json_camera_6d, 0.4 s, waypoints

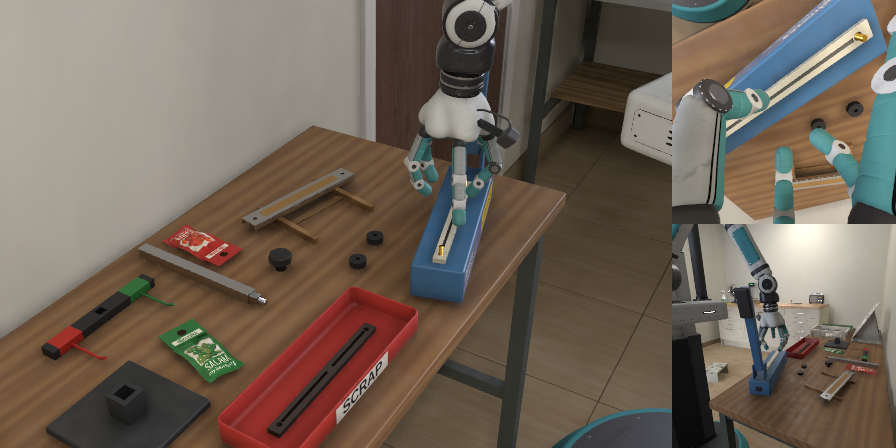R 165 -59 1201, -4 84 55, -95 -20 24, 52, tips 0 -34 147, 112 -36 130, 20 28 147, -20 27 146, -112 -37 130. Base. Camera 731, -3 -84 -54
{"arm": {"position": [0.165, -0.059, 1.201], "rotation": [-0.314, 0.511, -0.800, -0.949, -0.201, 0.244], "gripper": 0.052, "thumb": [0.000, -0.034, 0.147], "index": [0.112, -0.036, 0.130], "middle": [0.020, 0.028, 0.147], "ring": [-0.020, 0.027, 0.146], "little": [-0.112, -0.037, 0.130]}, "base": [0.000, 0.000, 0.000]}

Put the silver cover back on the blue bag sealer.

{"arm": {"position": [0.086, -0.077, 1.229], "rotation": [-0.426, 0.377, -0.822, -0.797, -0.587, 0.143], "gripper": 0.054, "thumb": [0.000, -0.034, 0.146], "index": [0.113, -0.037, 0.129], "middle": [0.021, 0.029, 0.147], "ring": [-0.020, 0.027, 0.146], "little": [-0.112, -0.037, 0.129]}, "base": [0.000, 0.000, 0.000]}
